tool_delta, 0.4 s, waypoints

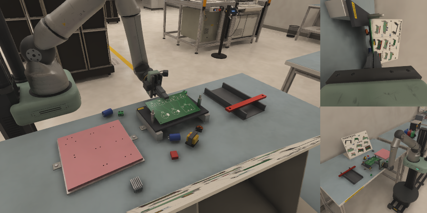R 30 394 640, 49 17 -85, 9 -99 -14, 2. Base. Camera 460, 1 56 83, 100 -2 0

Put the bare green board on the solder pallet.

R500496501500500500499 B500500500
